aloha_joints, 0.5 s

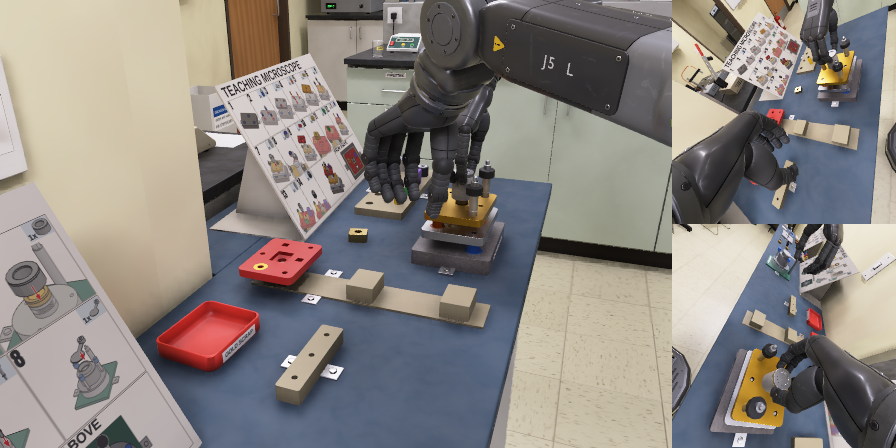R joints 103 34 -94 108 98 -52 -1, 427 -1 136, 1 -1 -100, 26 96 0, 27, tips 16 25 124, 23 66 125, 6 67 125, -10 42 56, -22 42 51. L joints 138 77 -120 114 111 -62 -11, 419 300 202, 0 0 -100, -71 71 0, 36, tips 15 -21 124, 21 -72 125, 4 -72 125, -12 -73 122, -27 -75 109. Torso joints 262. Base. Camera 265 906 439, 36 -84 -40, -92 -38 -2
[2.417, 1.345, -2.095, 1.983, 1.934, -1.089, -0.195, 0.37, 0.015, -0.021, 0.124, 0.021, -0.072, 0.125, 0.004, -0.072, 0.125, -0.012, -0.073, 0.122, -0.027, -0.075, 0.109, 1.805, 0.597, -1.641, 1.890, 1.714, -0.907, -0.023, 0.28, 0.016, 0.025, 0.124, 0.023, 0.066, 0.125, 0.006, 0.067, 0.125, -0.010, 0.042, 0.056, -0.022, 0.042, 0.051, 0.262, 0.000, 0.000, 0.000]

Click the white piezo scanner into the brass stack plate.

[2.417, 1.346, -2.095, 1.983, 1.934, -1.089, -0.196, 0.37, 0.015, -0.021, 0.124, 0.021, -0.072, 0.125, 0.004, -0.072, 0.125, -0.012, -0.073, 0.122, -0.027, -0.075, 0.109, 1.788, 0.595, -1.650, 1.892, 1.693, -0.894, -0.020, 0.13, 0.015, 0.040, 0.120, 0.023, 0.061, 0.124, 0.006, 0.058, 0.123, -0.010, 0.042, 0.056, -0.022, 0.042, 0.050, 0.262, 0.000, 0.000, 0.000]
